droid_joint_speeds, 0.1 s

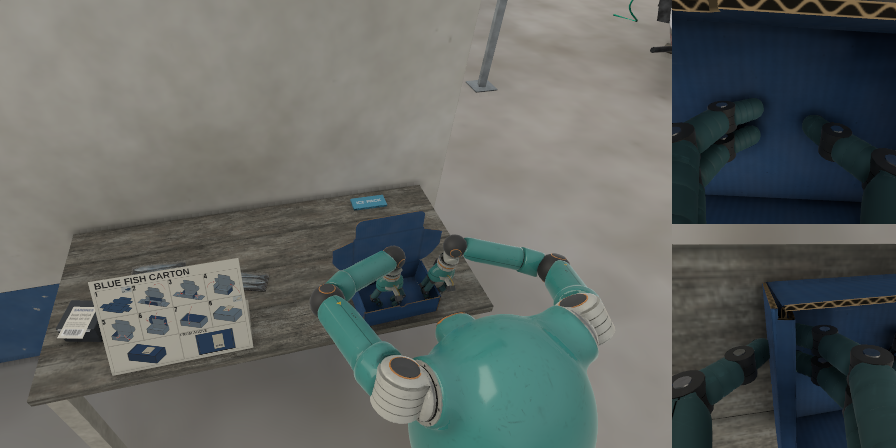R joints 56 48 -48 106 69 -88 -24, 437 -140 41, 2 16 -99, 10 98 17, 9, tips 0 -17 144, 12 9 145, -12 9 145. L joints 83 27 -78 80 76 -79 -26, 477 9 18, 1 -1 -100, 11 99 -1, 30, tips 0 22 144, 12 -23 145, -12 -26 146. Torso joints 471. Base. Camera -284 518 1236, 67 -28 -69, -37 -93 2

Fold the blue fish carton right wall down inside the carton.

[-0.26, 0.16, 0.23, 0.06, 0.17, 0.36, -0.24, 1.00, 0.000, 0.001, -0.010, 0.000, 0.012, 0.004, 0.000, 0.000, 0.000, 0.00, 0.00, 0.00, 0.00, 0.00, 0.00, 0.00, 0.70, 0.000, 0.000, 0.000, 0.000, 0.000, 0.000, 0.000, 0.000, 0.000, 0.000, 0.000, 0.000, 0.00]
